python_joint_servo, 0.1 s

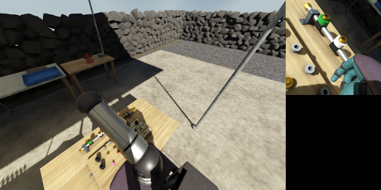R joints -9 61 -24 124 135 53 -159, 433 -11 43, 0 0 -100, 90 44 0, 21, tips 15 22 124, 15 72 125, 6 44 74, -10 40 66, -21 39 59. Torso joints 846. Base. Camera 0 94 886, 51 -53 -68, -72 -69 0
arm.servo_j([-0.152, 1.072, -0.419, 2.166, 2.349, 0.920, -2.774])
arm.gripper.move(0.021)
arm.move_thumb(0.015, 0.022, 0.124)
arm.move_index(0.015, 0.072, 0.125)
arm.move_middle(0.006, 0.044, 0.074)
arm.move_ring(-0.010, 0.040, 0.066)
arm.move_little(-0.021, 0.039, 0.059)
torso.move(0.846)
base.move(0.000, 0.000, 0.000)

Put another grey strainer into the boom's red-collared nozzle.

arm.servo_j([-0.167, 1.096, -0.429, 2.162, 2.363, 0.940, -2.777])
